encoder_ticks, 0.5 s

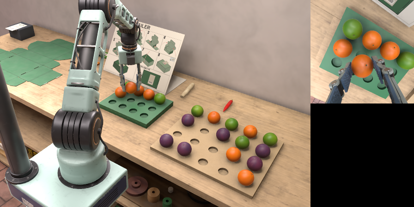R joints -27 43 -4 81 4 57 -22, 554 239 102, -1 0 -100, 69 -72 -1, 51. Torso joints 355. Base. Camera -402 -537 842, 69 46 -56, 56 -83 0
1739,2539,2000,2969,2090,2694,1799,51,355,0,0,2048

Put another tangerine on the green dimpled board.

1739,2544,2003,2976,2090,2674,1797,48,355,0,0,2048
